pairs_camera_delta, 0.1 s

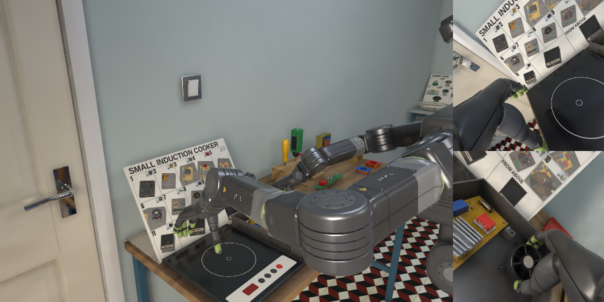R 204 205 1234, 2 95 32, -85 -15 51, 69, tips 15 7 124, 24 90 125, 6 91 125, -10 43 56, -22 42 51. L -62 229 868, 2 95 32, 70 22 -68, 96, tips 15 12 123, 21 -106 124, 4 -106 125, -13 -107 122, -28 -104 102. Base. Camera 627, -2 -95 -32

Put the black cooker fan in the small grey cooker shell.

R: position x=+0 y=+5 z=+2 grip=-15 thumb thumb_x=+1 thumb_y=+23 thumb_z=-2 index index_x=-1 index_y=-13 index_z=+0 middle middle_x=+0 middle_y=-10 middle_z=-1 ring ring_x=+0 ring_y=-1 ring_z=+0 little little_x=+0 little_y=+0 little_z=+0 | L: position x=+0 y=+0 z=+0 rotation rx=+0.1 ry=+0.0 rz=+0.0
